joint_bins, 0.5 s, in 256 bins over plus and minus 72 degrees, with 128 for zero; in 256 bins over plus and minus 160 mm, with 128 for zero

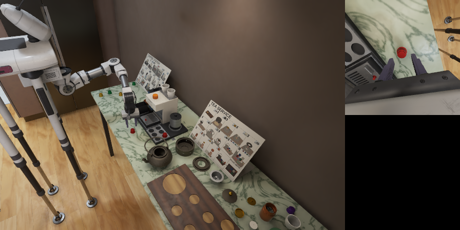R joints -8 100 96 113 83 80 1, 540 -340 69, 0 0 -100, -96 27 0, 46. Torso joints 669. Base. Camera 184 -1313 964, 46 64 -62, 83 -55 4

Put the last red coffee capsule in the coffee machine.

129 123 135 127 135 123 128 107 128 128 128 128
